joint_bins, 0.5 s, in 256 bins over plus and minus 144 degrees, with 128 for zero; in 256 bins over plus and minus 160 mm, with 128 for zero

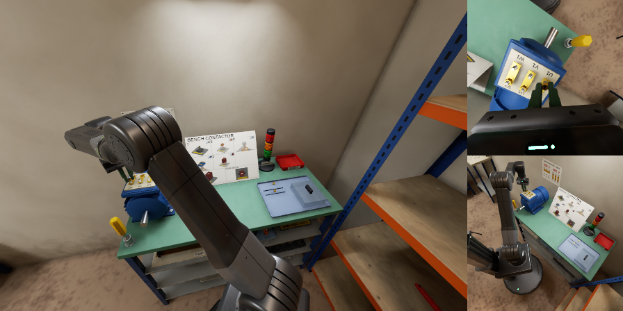R joints -82 49 49 0 82 -167, 213 629 258, 0 0 -100, -94 35 0, 12. Torso joints 482. Base. Camera -89 37 739, 75 31 -59, 38 -93 0

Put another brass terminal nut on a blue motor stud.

128 128 129 128 127 167 0 128 128 128 128
